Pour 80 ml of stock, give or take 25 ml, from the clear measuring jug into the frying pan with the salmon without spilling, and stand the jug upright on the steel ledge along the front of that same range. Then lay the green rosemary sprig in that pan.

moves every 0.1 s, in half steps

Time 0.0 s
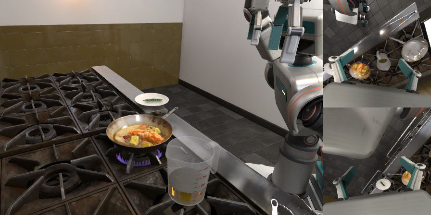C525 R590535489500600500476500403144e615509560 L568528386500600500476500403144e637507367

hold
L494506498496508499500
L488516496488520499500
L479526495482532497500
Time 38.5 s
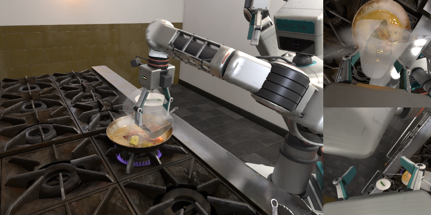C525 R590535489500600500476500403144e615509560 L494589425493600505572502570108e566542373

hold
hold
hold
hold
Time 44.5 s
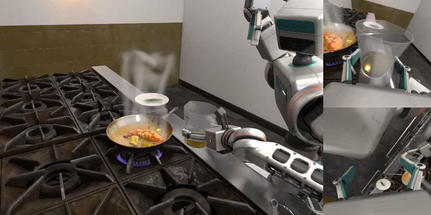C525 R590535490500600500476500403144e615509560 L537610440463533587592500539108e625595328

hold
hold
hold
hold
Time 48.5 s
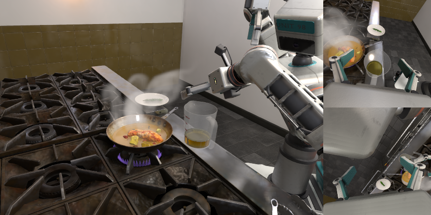C525 R590535489500600500476500403144e615509560 L536572437465558573590501543144e604577332

L496500492
L496500492500496500500
L496502492500496500500
L496502492500496500500
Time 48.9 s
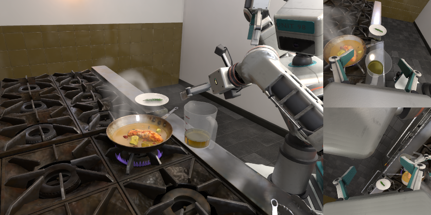C525 R590535489500600500476500403144e615509560 L535572435463558573589501545143e605577332

L496502492499496502500
L496500492500496503500
L495500494502496501500
L496500495502496501500
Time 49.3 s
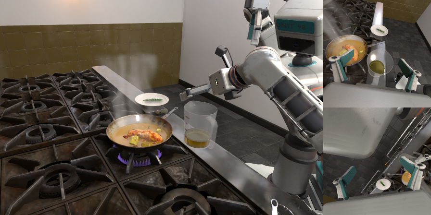C525 R590535489500600500476500403144e615509560 L534572434461557572588501547143e606578331

L495502497500496500500
L495502497500496500500e501502498
L497502498500496500500e500502500
L496500499e500502500
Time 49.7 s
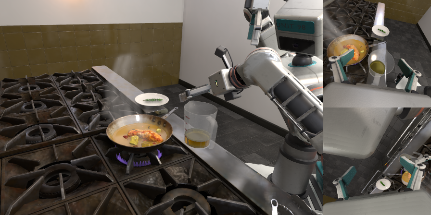C525 R590535489500600500476500403144e615509560 L534572433459557571587501549143e606579331

L497500500500498500500e500500500
L496500502503498500500e500500500
L496500502e500498500
L497502505501498498500e499498502
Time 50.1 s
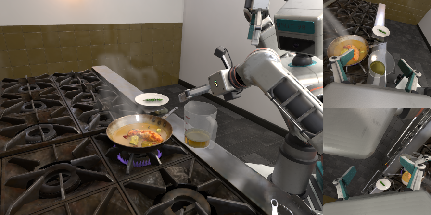C525 R591535489500600500476500403144e615509560 L533572434458557571586501550143e606579331

L497500508501498498500e497496500
L498500510e496496502
L498500510e496496502
L499500512503500500500e495496504
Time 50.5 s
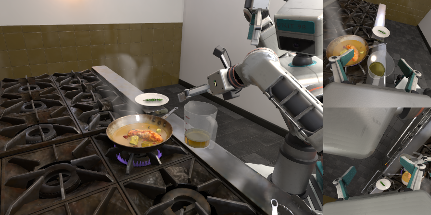C525 R591535489500600500476500403144e615508560 L533572435458557571586500551144e605578332

L498500513e493494503
L500500514502500497500e492492504
L499498516e490488503
L500498517e489486505
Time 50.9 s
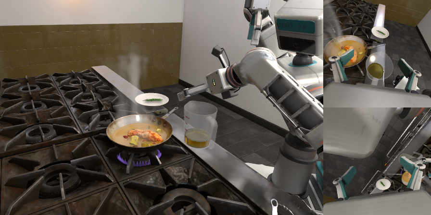C525 R590535489500600500476500403144e615508561 L532572438459556572586498551143e604577332

L500498517e489486505
Re499500502 L500500517498502499500e451542517
Re499500502 L500498517e449542518
Re500500500 L500498517e447542519
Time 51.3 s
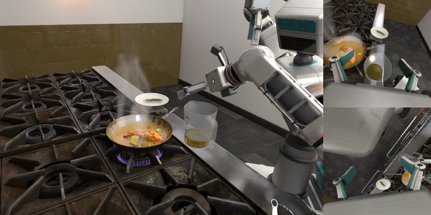C525 R591535489500600500476500403144e615508561 L532572440459557571586498551143e602575333

Re500500500 L501498520e450538519
Re500500500 L501498520501502498500e456532518
Re500500500 L502498518500500500500e462524515
Re500500500 L501498516498500499500e469516513
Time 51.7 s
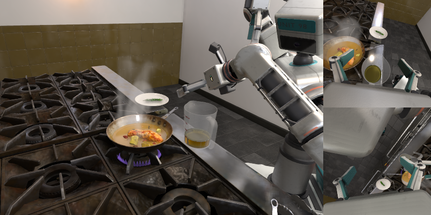C525 R590535489500600500476500403144e615508561 L532571444460558571587498550144e597576335

L504498515e475508512
L502498514498500499500e478504511
L502498514498500499500e481498509
L501496513e490484508
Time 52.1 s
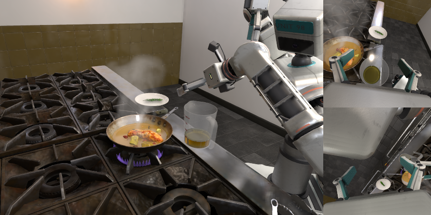C525 R590535489500600500476500403144e615509560 L533571446461559570587498550143e593576337

L504496512496500499500e489484505
L501500508e495480504
L499502509e494482505
L499500509497498498500e495482504
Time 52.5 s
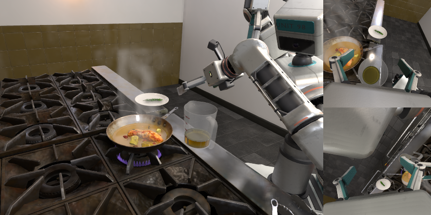C525 R590536490500600500476500403144e615509560 L533571448461561569586498550143e592573337

L503496507e495482504
L501498506496498499500e496482502
Le497486500
L498500503497498500500
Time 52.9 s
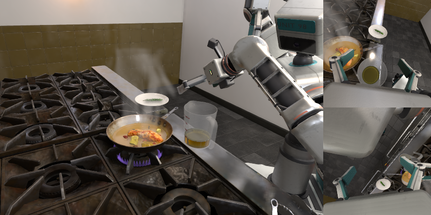C525 R590535489500600500476500403144e615508561 L533571449461563567586499551143e592571338

Re500502500 L500498503497498500500e500486503
Le500488503
L502498501498498499500
L500500500498498499500
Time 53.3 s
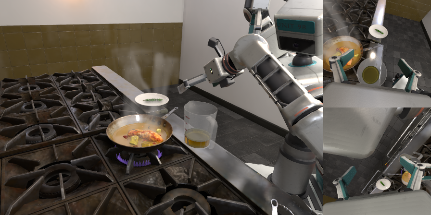C525 R590535489500600500476500403144e615509560 L533570449460563566585499552143e591569338

Le503490502
L500500500497498500500
L500498500
hold
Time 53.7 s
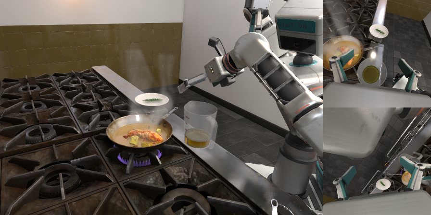C525 R591535489500600500476500403144e615508561 L533570449459564565585500553143e592567339

hold
hold
hold
hold
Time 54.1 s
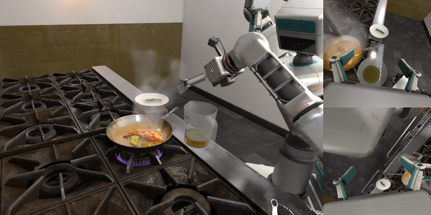C525 R591535489500600500476500403144e615508561 L533570449459564565585500553144e592567339

hold
hold
hold
Le507490500
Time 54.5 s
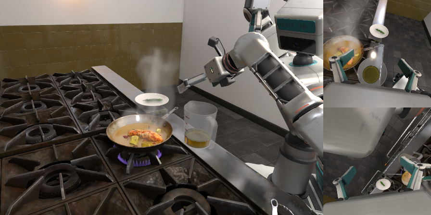C525 R590535489500600500476500403144e615508561 L533570449459564565585500553143e592567339

Le513482499
Le517478497
L500500500e518474498
Le518474498
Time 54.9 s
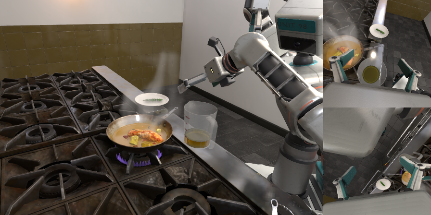C525 R590535489500600500476500403144e615508561 L533570449459564565585500553143e594564338

hold
Le518476498
Le518476498
Le520472499
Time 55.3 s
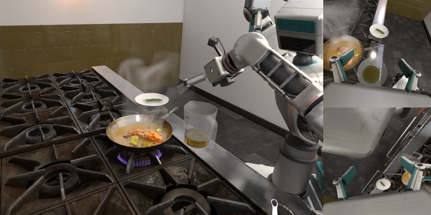C525 R590535489500600500476500403144e615509561 L533570449459564565585500553144e597560338

Le523470499
Le520468502
L500500500e523466502
Le525464503
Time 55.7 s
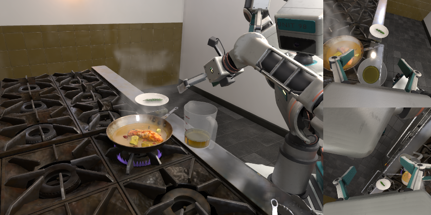C525 R590535489500600500476500403144e615508561 L533570449459564565585500553143e600555338

Le527462504
Le530458506
Le531454507
Le535450510
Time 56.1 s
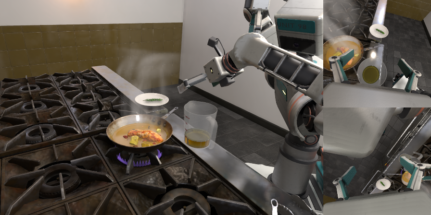C525 R590535489500600500476500403144e615509561 L533570449459564565585500553143e605548338

Le537446514
Le539442518
Le536446518
hold
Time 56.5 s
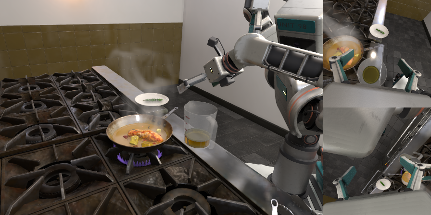C525 R590535490500600500476500403144e615508561 L533570449459564565585500553143e611539341

hold
hold
hold
hold
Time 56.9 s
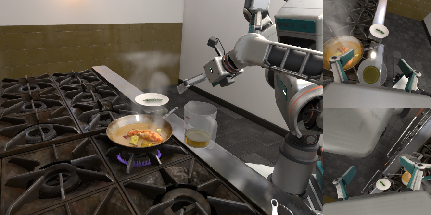C525 R590535489500600500476500403144e615508561 L533570449459564565585500553143e613537342

hold
L514504476506504502500
L528510453511508505500
L533512445513510506500e509650435
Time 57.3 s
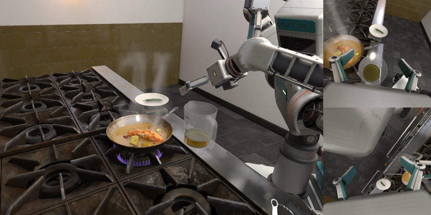C525 R590535490500600500476500403144e615508561 L535571444460561568586500551144e614544337

L527510458511510505500e498634454
L518508474507508505500e497598473
L515506479505506503500e508568481
L516506477505506503500e520538489
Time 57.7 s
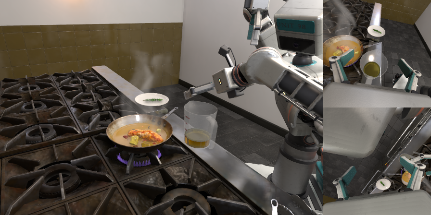C525 R590535490500600500476500403144e615509561 L538572440461557573588500547143e614564331

L517506475503506502500e537514489
L521510471506508502500e567486491
L528514456509510504500e599480491
L532512447513510506500e608488492
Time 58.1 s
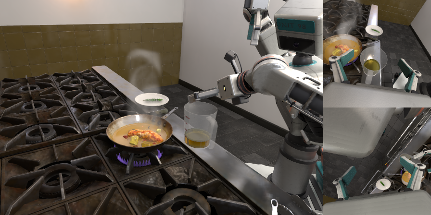C525 R590535490500600500476500403144e615509561 L542574434464552577591500542143e624564329

L525506457511506505500
hold
hold
hold
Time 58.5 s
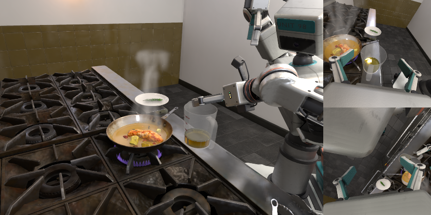C525 R590536490500600500476500403144e615509561 L545575430464548580591500541143e634564329

hold
hold
hold
hold
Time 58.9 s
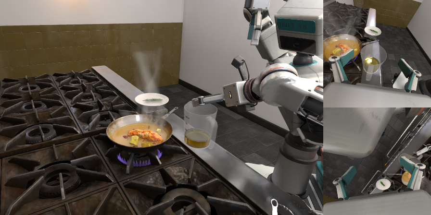C525 R590535489500600500476500403144e615508561 L545575430464549580591500541143e634564329

hold
L500500500
hold
hold
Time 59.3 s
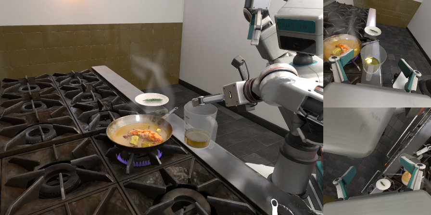C525 R590535489500600500476500403144e615508561 L545575430464549580591500541143e634564329

hold
Le491522496
Le483536493
Le479546492
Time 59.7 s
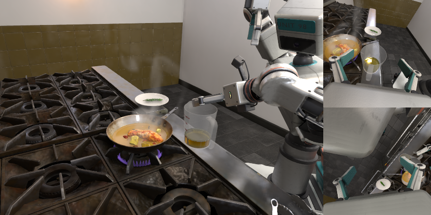C525 R590535489500600500476500403144e615508561 L545575430464549580591500541143e632567328

Le477542494
Le475540497
Le481536496
Le480534498
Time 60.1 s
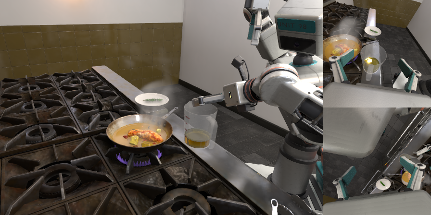C525 R590535489500600500476500403144e615508561 L545575430464549580591500541143e629574328

Le481530499
Le481532499
hold
Le486526500
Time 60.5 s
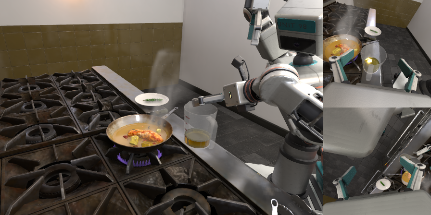C525 R591535489500600500476500403144e615508561 L545575430464548580591500541143e626579327

Le482524502
Le482524502
Le484522501
Le487520501
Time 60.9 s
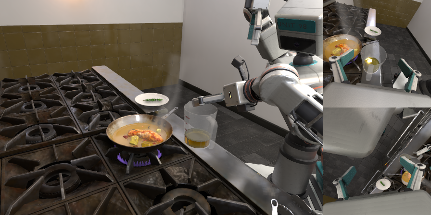C525 R591535489500600500476500403144e615508561 L545574430464549580591500541143e623582328

hold
hold
Le496508499
hold
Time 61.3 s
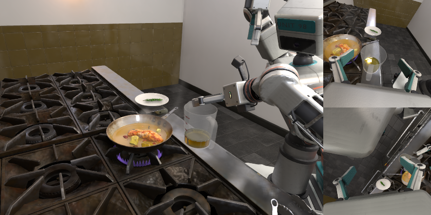C525 R591535489500600500476500403144e615508561 L545575430464549580591500541143e622584328

hold
hold
hold
L481498533496488492487
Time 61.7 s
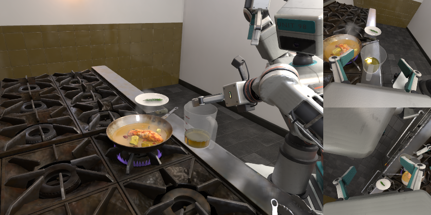C525 R591535489500600500476500403144e615508561 L545575430464549580591500541144e622585328

L462498564490476486474
L447496593488466479500
L444494600488462479462
L446494599489460478500
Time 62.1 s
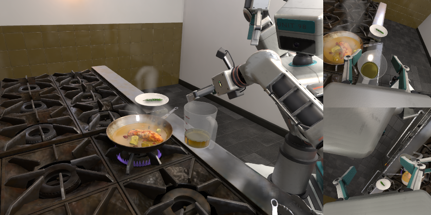C525 R590535490500600500476500403144e615509560 L538574442458557570583494555104e604577332

L445494596489460478489e353420580
L445498596489460478500
L445500596486460478491
L448504595486462478500
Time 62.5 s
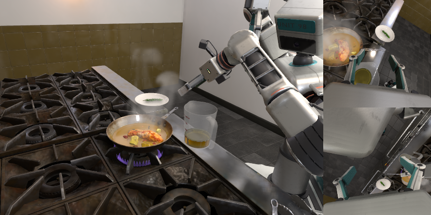C525 R590535489500600500476500403144e615508561 L527574460452569554565488575085e580563347

L446506594486462478490
L447506593488462479500
L447508593488460479490
L450510592488460479500
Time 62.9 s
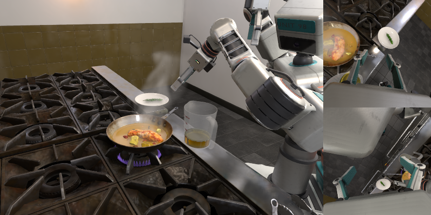C525 R590535489500600500476500403144e615508561 L518575476452579537546486588066e564551369

L449512594486462478493
L448518595486462478500
L447526597488462479500
L447534597488462479500
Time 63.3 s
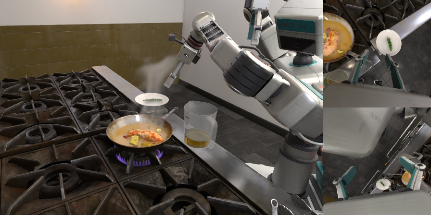C525 R590535489500600500476500403144e615508560 L510578492457588520523489597059e555542395

L446542599489462478497
L444550600489462478500
L444554600488462479500
L450552592490466483500
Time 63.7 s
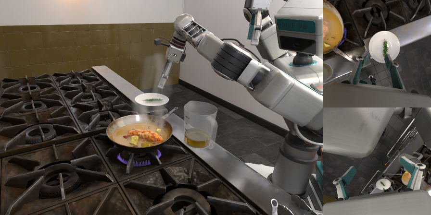C525 R590535489500600500476500403144e615508560 L500586509467594505500495600056e553541425

L457544579490472486500
L462538568494476488500
L473528549496484492500
hold
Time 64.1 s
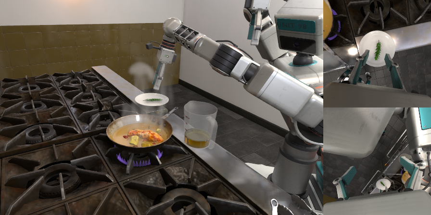C525 R590535490500600500476500403144e615508560 L495592520474597496486500599056e557546452

hold
L496500499500500500500
hold
L499502502
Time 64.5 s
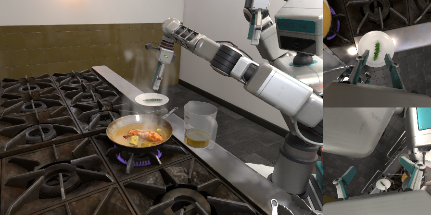C525 R591535490500600500476500403144e615508561 L494593520474597496486500599056e558547455

hold
hold
hold
L501498498
